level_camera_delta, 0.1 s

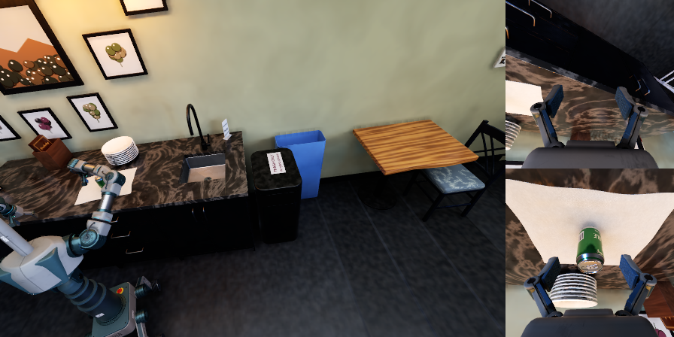R -1227 1051 1148, -10 94 33, -95 0 -31, 96. L -1505 1059 829, -12 97 23, -86 1 -50, 86. Base. Camera 1330, -6 67 74, 100 9 0

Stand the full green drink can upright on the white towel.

R512479464499500500500 L500500500500500500501 B500500500
